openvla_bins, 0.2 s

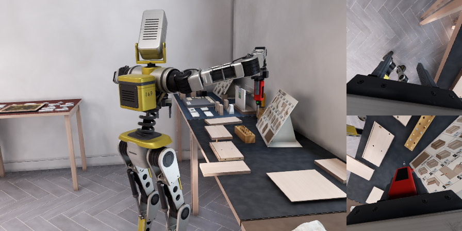R 467 -130 1673, 4 97 24, 62 -21 76, 42. L -62 5 2069, 3 96 26, 100 -2 -5, 70. Base. Camera 1432, -3 -97 -25

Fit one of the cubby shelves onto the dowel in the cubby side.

128 128 128 128 128 128 74 128 128 128 128 128 128 162 81 125 147
